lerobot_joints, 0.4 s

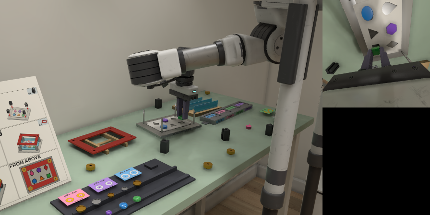R joints -57 80 102 130 106 87 25, 593 -57 48, 1 0 -100, 99 -16 1, 21. Torso joints 688. Base. Camera -194 942 499, 63 -71 -32, -74 -67 3
{"j1.pos": -57.3, "j2.pos": 79.8, "j3.pos": 102.1, "j4.pos": 129.8, "j5.pos": 105.9, "j6.pos": 87.3, "j7.pos": 25.4, "grip.pos": 19, "t1.pos": 687.6, "forward.pos": 0.0, "left.pos": 0.0, "turn_left.pos": 0.0}

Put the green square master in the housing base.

{"j1.pos": -57.3, "j2.pos": 79.4, "j3.pos": 103.3, "j4.pos": 129.5, "j5.pos": 107.0, "j6.pos": 86.6, "j7.pos": 25.6, "grip.pos": 11, "t1.pos": 687.7, "forward.pos": -0.2, "left.pos": 0.2, "turn_left.pos": 0.0}
